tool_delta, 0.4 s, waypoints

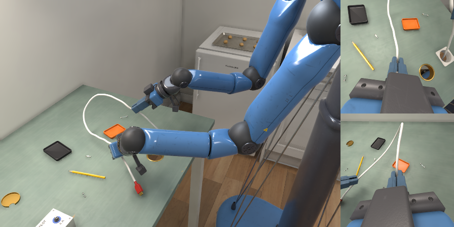R -133 635 943, -78 62 3, 4 0 100, 6. L -175 696 759, -32 73 60, 88 0 48, 6. Base. Camera 772, 0 57 82, 100 0 0

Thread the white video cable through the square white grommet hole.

R408498500500494500494 L500500500500500500494 B500500500
